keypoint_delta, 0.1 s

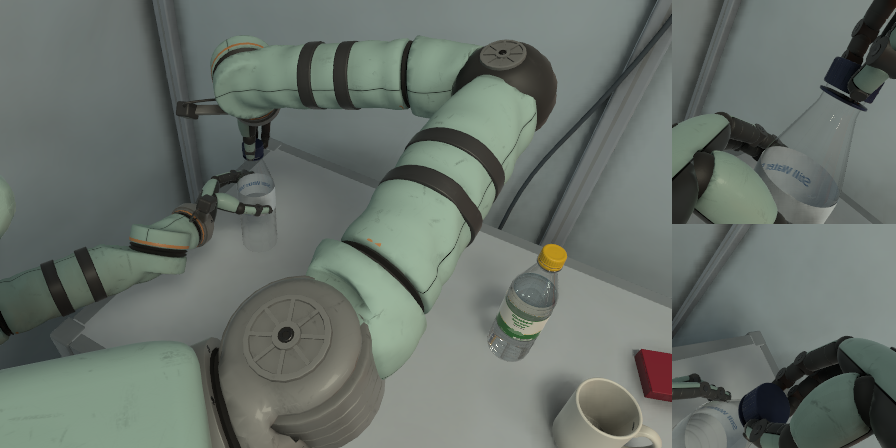R -91 510 648, 0 100 0, 7 0 100, 21, tips 20 24 104, 21 60 106, 4 53 104. L -96 600 644, 86 31 41, 43 0 -90, 69, tips 13 0 104, 19 -82 106, 4 -81 106. Camera 1494, 4 72 70, 100 -5 0

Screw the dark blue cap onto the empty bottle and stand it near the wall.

R500500500501500514499500486t497520493i497483495m501498499 L499500500502500496498500504t500504500i499499500m500499500
